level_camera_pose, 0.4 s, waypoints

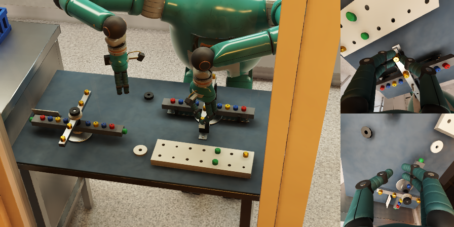R -202 1152 1438, 0 100 0, 15 0 -99, 18, tips 0 -18 145, 12 17 146, -12 18 147. L 59 1204 1334, -1 100 1, -75 -2 66, 7, tips 0 13 145, 12 -11 146, -12 -12 146. Base. Camera 1303, -2 66 75, 100 4 0
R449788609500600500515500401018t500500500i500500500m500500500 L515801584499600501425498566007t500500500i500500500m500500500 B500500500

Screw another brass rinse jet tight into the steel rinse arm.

Rt500501500 L515801584500600502500498600000t500491496i500508497m500507497
